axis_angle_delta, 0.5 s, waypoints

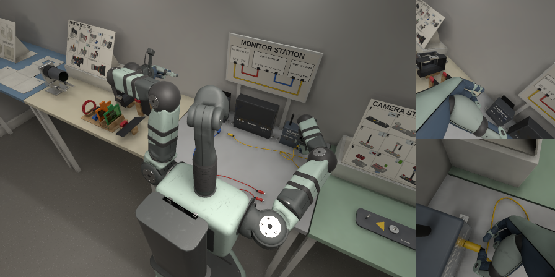R 665 -173 56, 49 50 -72, -13 -77 -62, 9, tips 10 24 90, 15 52 93, 5 38 53, -9 36 47. L 399 390 424, 72 -59 -37, -50 -81 30, 61, tips 13 11 103, 13 -89 104, 6 -37 63, -9 -34 56. Base. Camera -287 -222 955, 59 37 -71, 54 -84 1

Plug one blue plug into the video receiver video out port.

right position: -9.6 -8.2 12.8; rotation: -0.32 -0.53 0.78 20.0; gripper: 1.4; thumb: 0.4 -0.2 0.0; index: -0.1 0.5 -0.1; middle: 0.0 -0.1 0.9; ring: 0.0 -0.2 0.8
left position: 0.0 -0.1 0.0; gripper: 6.1; thumb: 0.0 0.0 0.0; index: 0.0 0.0 0.0; middle: 0.0 0.0 0.0; ring: 0.0 0.0 0.0
base: 0.0 0.0 0.0
